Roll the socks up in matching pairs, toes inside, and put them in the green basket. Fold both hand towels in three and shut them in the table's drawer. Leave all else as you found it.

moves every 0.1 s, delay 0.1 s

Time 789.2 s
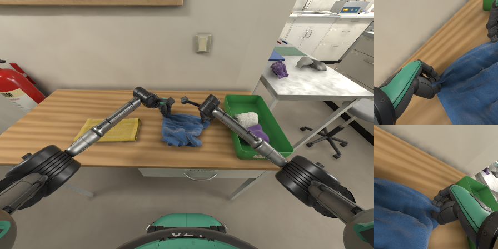C549 R523621360493600504537499593015t515533623i521561625m504563624r487561621l472563609e578586274 L474621371509600499475501403008t516463623i521441625m504439624r488443622l472441609e416578277 E500543

Rt500504499i500498499m500500501r500496501l500496500 L500504499t502482493i499511497m500505499r500502500l500501500
R499503499t501512496i500494498m500497499r500495500 Lt502485494i500509497
Rt501515495i499492498m500496499l501496500 Lt501486495l500501500
Rt501514495i499493498m500496499r500498500 Li500509497r500501500l500502500
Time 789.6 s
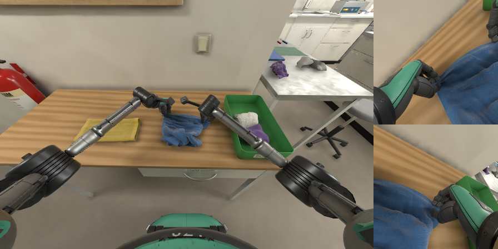C549 R523621360493600504537499593005t516540622i521558624m504561624r487559622l472561609e578586274 L474621371509600499475501403004t516461623i521442625m504441624r488444622l472442609e416578277 E500543

Rt502516493i499491497m500496499 L499503499
R500503499t502517492i500490496m500496499r500499500l500499500 Lt502482493i499512496m500505499r500501500
Rt502518492i500489496m500496499r500499500 Lt502480491i499513495m500506498
Rt502518492i500488496m500496499r500499500l500499500 Lt502479491i499514495r500501500l500501500
Rt502518492r500499500l500499500 Lt502478490m501506498r500502500
